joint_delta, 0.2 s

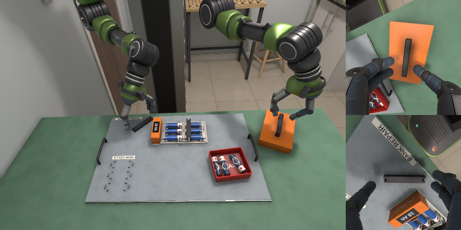R joints -40 -8 98 -40 -83 -99, 391 -50 50, 1 0 -100, -79 62 -1, 101, tips 0 -59 145, 12 59 146, -12 58 147. L joints 28 1 98 -19 -74 -142, 439 439 96, -7 -14 -99, 41 90 -15, 34, tips 0 26 145, 12 -25 146, -12 -25 146. Torso joints 765. Base. Camera 923 120 574, -71 -6 -70, -3 100 -6

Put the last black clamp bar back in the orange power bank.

R505505461504531513501t500500500i500500500m500500500 L500500500500500500501t500500500i500500500m500500500 B500500500
